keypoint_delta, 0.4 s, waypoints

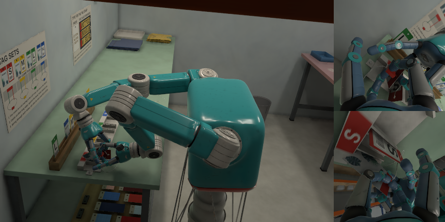R -191 721 994, 51 84 -20, 85 -52 -2, 0, tips 0 -5 111, 76 0 121, 0 5 109, -76 0 122. L -202 719 968, -97 25 -1, -25 -97 -1, 2, tips 0 8 111, 76 0 122, 0 -8 111, -75 0 122. Base. Camera 788, 4 46 89, 100 -8 0

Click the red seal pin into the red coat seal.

R502500497496502499504497499t500516485i501500500m500478478r500500500 L502498497500505503498496503t500485486i500500499m500524476r499500500 B500500500
